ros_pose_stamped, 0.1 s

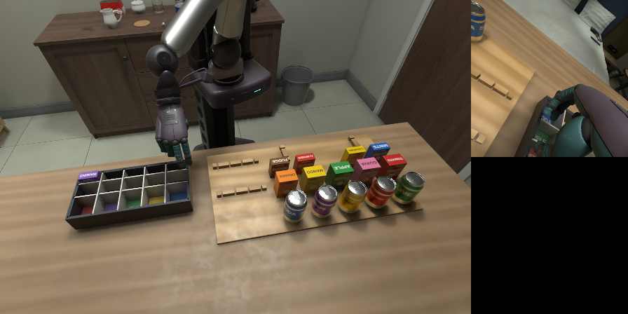R 426 -318 121, 2 2 -100, 93 -37 1, 40, tips 15 19 124, 24 74 125, 6 74 126, -10 40 66, -22 39 59. Base. Camera 905 -419 623, -59 31 -74, 49 87 -3
pose: {position: {x: 0.4256, y: -0.3176, z: 0.1207}, orientation: {x: -0.827, y: -0.562, z: -0.012, w: 0.004}}
gripper: {position: 0.0396}
thumb: {thumb_x: 0.0151, thumb_y: 0.0194, thumb_z: 0.1245}
index: {index_x: 0.0240, index_y: 0.0741, index_z: 0.1254}
middle: {middle_x: 0.0064, middle_y: 0.0738, middle_z: 0.1256}
ring: {ring_x: -0.0097, ring_y: 0.0400, ring_z: 0.0658}
little: {little_x: -0.0216, little_y: 0.0391, little_z: 0.0593}
base: {forward: 0.0000, left: 0.0000, turn_left: 0.000}

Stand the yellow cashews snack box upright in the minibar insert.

pose: {position: {x: 0.4545, y: -0.2473, z: 0.1212}, orientation: {x: -0.824, y: -0.567, z: -0.010, w: 0.004}}
gripper: {position: 0.0393}
thumb: {thumb_x: 0.0150, thumb_y: 0.0189, thumb_z: 0.1245}
index: {index_x: 0.0236, index_y: 0.0746, index_z: 0.1254}
middle: {middle_x: 0.0064, middle_y: 0.0745, middle_z: 0.1254}
ring: {ring_x: -0.0097, ring_y: 0.0401, ring_z: 0.0657}
little: {little_x: -0.0212, little_y: 0.0391, little_z: 0.0586}
